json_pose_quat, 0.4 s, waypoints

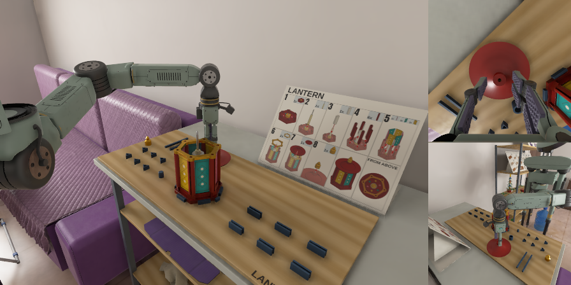R 779 -46 74, 0 0 -100, -70 -71 0, 50. Base. Camera 147 -607 480, 69 59 -43, 65 -76 0
{"arm": {"position": [0.779, -0.046, 0.074], "rotation": [0.002, 0.925, -0.380, 0.001], "gripper": 0.050}, "base": [0.000, 0.000, 0.000]}

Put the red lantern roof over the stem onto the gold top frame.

{"arm": {"position": [0.779, -0.046, 0.060], "gripper": 0.017}}
